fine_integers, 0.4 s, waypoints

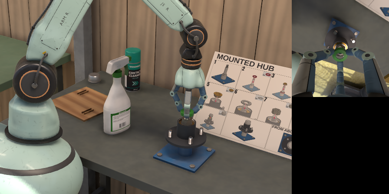R 294 -325 165, -1 0 -100, -10 -100 0, 34, tips 0 -26 145, 20 12 145, -22 12 146. Base. Camera -923 -937 856, 76 48 -43, 54 -84 2
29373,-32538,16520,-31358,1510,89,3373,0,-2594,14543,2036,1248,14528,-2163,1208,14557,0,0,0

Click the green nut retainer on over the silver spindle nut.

29450,-32628,14378,-31366,1509,87,1908,0,320,13004,-1287,-814,12127,1291,-932,11955,-1,4,0
